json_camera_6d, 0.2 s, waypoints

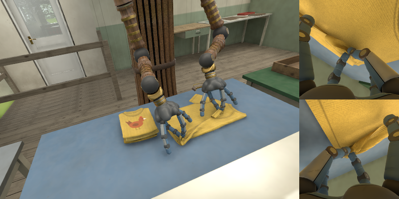R 149 167 741, 52 83 17, 63 -24 -74, 0, tips 0 -8 179, 115 0 177, -1 10 179, -115 0 177. L 398 49 871, 27 96 3, -24 4 97, 0, tips 0 7 180, 116 0 177, 0 -12 180, -115 0 177. Base. Camera 586, -11 -84 -54
{"right": {"position": [0.149, 0.167, 0.741], "rotation": [0.571, -0.495, 0.654, 0.631, -0.245, -0.736], "gripper": 0.000, "thumb": [0.000, -0.008, 0.179], "index": [0.115, 0.000, 0.177], "middle": [-0.001, 0.010, 0.179], "ring": [-0.115, 0.000, 0.177]}, "left": {"position": [0.398, 0.049, 0.871], "rotation": [-0.931, 0.272, -0.243, -0.242, 0.039, 0.970], "gripper": 0.000, "thumb": [0.000, 0.007, 0.180], "index": [0.116, 0.000, 0.177], "middle": [0.000, -0.012, 0.180], "ring": [-0.115, 0.000, 0.177]}, "base": [0.000, 0.000, 0.000]}

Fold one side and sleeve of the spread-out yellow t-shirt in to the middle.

{"right": {"position": [0.149, 0.167, 0.741], "rotation": [0.571, -0.495, 0.655, 0.631, -0.245, -0.736], "gripper": 0.000, "thumb": [0.000, 0.023, 0.155], "index": [0.116, 0.000, 0.177], "middle": [0.000, -0.036, 0.139], "ring": [-0.115, 0.000, 0.178]}, "left": {"position": [0.401, 0.052, 0.867], "rotation": [-0.931, 0.271, -0.243, -0.241, 0.039, 0.970], "gripper": 0.000, "thumb": [0.000, -0.027, 0.153], "index": [0.116, 0.000, 0.177], "middle": [0.000, 0.035, 0.139], "ring": [-0.115, 0.000, 0.177]}, "base": [0.000, 0.000, 0.000]}
